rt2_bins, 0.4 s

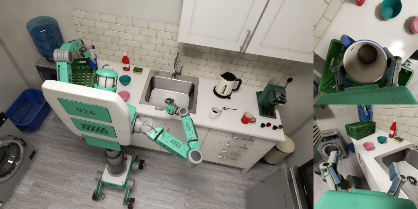R 294 -329 242, 37 90 -23, 86 -43 -28, 116. L 625 362 276, 29 -25 -92, -63 -77 0, 82. Base. Camera -701 -441 1467, 62 9 -78, 20 -98 5

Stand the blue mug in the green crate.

0 128 128 128 128 128 128 0 147 196 128 127 128 151 97 128 128 128
